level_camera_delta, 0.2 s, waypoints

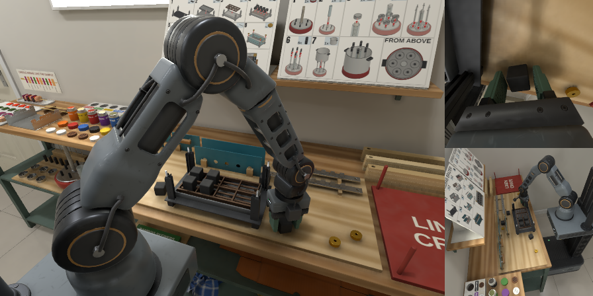R 155 522 462, 0 100 0, 99 0 16, 50. Base. Camera 560, -1 52 85, 100 3 0

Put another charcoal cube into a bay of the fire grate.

R500500500500501500477 B500500500
